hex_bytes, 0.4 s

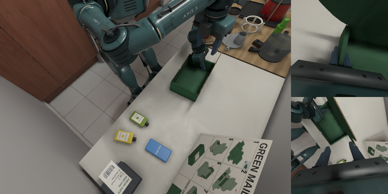R 196 382 416, 9 100 2, 60 -4 -80, 56. L 301 685 575, 40 88 -26, -55 0 -84, 10. Base. Camera 710, -7 87 49, 100 8 0

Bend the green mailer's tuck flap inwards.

A229798348DC72B4D17CF800800800800800800EE9800800800
